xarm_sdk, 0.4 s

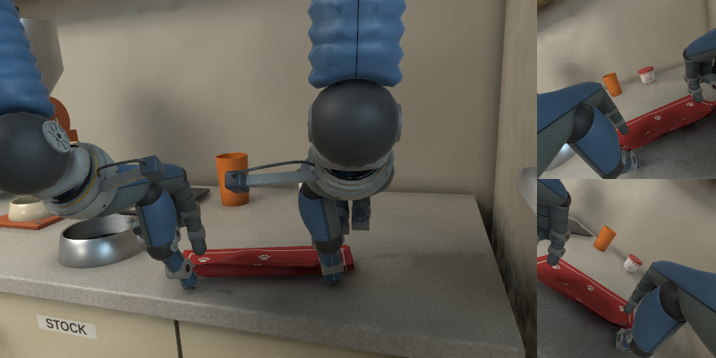R 712 -216 917, 30 4 -95, 92 26 30, 24, tips 27 40 198, 27 111 201, 11 70 115, -18 66 104. L 651 -9 918, 34 -15 -93, -92 -25 -29, 28, tips 26 -37 198, 27 -111 201, 11 -71 117, -18 -64 105. Camera 111 -353 1189, 91 35 -24, 34 -94 -6
right.set_servo_cartesian([712.2, -215.7, 917.2, 162.7, 2.3, 104.8])
right.set_gripper_position(132)
right.move_thumb(26.7, 40.3, 197.9)
right.move_index(27.2, 110.7, 201.2)
right.move_middle(11.0, 69.6, 114.7)
right.move_ring(-18.4, 65.8, 103.6)
left.set_servo_cartesian([650.6, -8.6, 917.9, -162.5, -13.1, -78.6])
left.set_gripper_position(156)
left.move_thumb(26.2, -37.1, 198.4)
left.move_index(27.0, -111.4, 200.8)
left.move_middle(10.6, -71.2, 116.8)
left.move_ring(-18.3, -64.3, 105.0)

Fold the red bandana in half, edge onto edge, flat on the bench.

right.set_servo_cartesian([706.7, -217.1, 927.2, 162.8, 2.3, 104.8])
right.set_gripper_position(209)
right.move_thumb(26.3, 29.8, 197.9)
right.move_index(26.6, 117.7, 200.2)
right.move_middle(10.9, 69.8, 119.5)
right.move_ring(-18.5, 64.5, 106.2)
left.set_servo_cartesian([644.3, -9.7, 927.4, -162.5, -13.1, -78.7])
left.set_gripper_position(202)
left.move_thumb(26.1, -31.6, 198.1)
left.move_index(26.1, -117.1, 200.1)
left.move_middle(10.5, -70.1, 120.1)
left.move_ring(-18.3, -64.3, 106.5)
